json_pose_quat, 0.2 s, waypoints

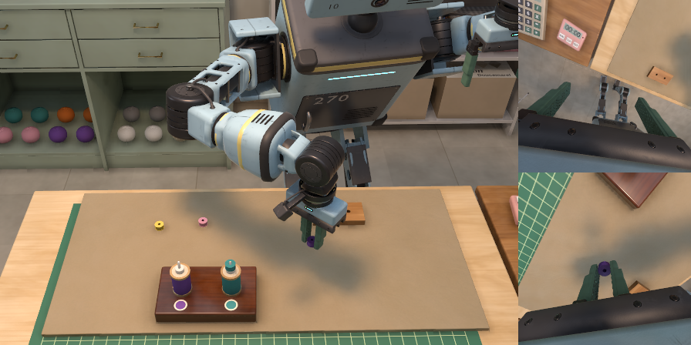R 572 -224 120, -1 -1 -100, -76 -65 1, 19. L 423 181 360, 0 0 -100, 0 -100 0, 110. Base. Camera 1319 -475 996, -73 14 -67, 19 98 0
{"right": {"position": [0.572, -0.224, 0.120], "rotation": [0.004, 0.907, -0.421, -0.002], "gripper": 0.019}, "left": {"position": [0.423, 0.181, 0.360], "rotation": [0.000, 1.000, 0.001, -0.001], "gripper": 0.110}, "base": [0.000, 0.000, 0.000]}

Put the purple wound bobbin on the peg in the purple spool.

{"right": {"position": [0.574, -0.275, 0.134], "rotation": [0.006, 0.907, -0.422, -0.002], "gripper": 0.010}, "left": {"position": [0.422, 0.181, 0.360]}}
